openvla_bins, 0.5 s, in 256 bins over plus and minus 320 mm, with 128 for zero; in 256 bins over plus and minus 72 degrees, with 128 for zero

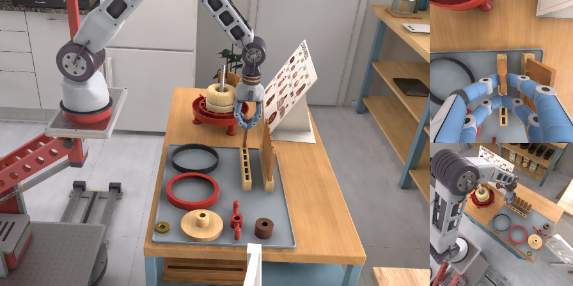R 107 -69 1481, -5 85 53, 100 5 2, 3, tips 18 -7 146, 18 12 146, -18 5 145, -18 -4 145. Base. Camera 859, 5 -85 -53

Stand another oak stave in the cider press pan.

125 98 119 126 153 144 0 128 128 128 128 128 128 128 128 128 128 128 128 128 128 128
